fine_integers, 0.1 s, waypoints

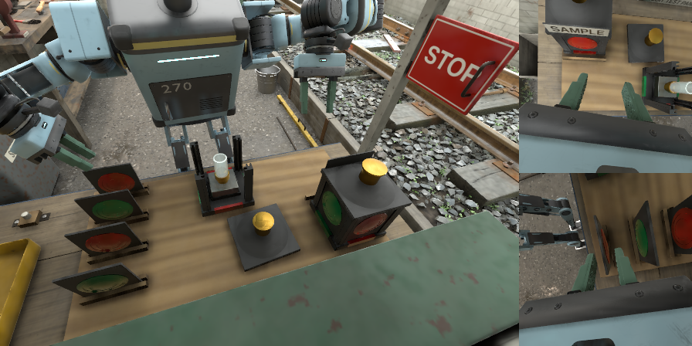R 377 -291 180, -2 45 -89, 100 -5 -4, 30. L 449 265 261, 49 -11 -87, -22 -98 0, 55. Base. Camera 883 -55 578, -63 25 -73, 34 94 3
37733,-29058,18020,-20131,-18892,-4276,2973,44889,26515,26103,29608,-3286,7903,5464,0,0,0

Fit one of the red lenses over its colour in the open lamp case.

37240,-28211,16339,-20189,-18905,-4280,2973,44884,26577,26086,29573,-3452,7883,5534,31,44,7
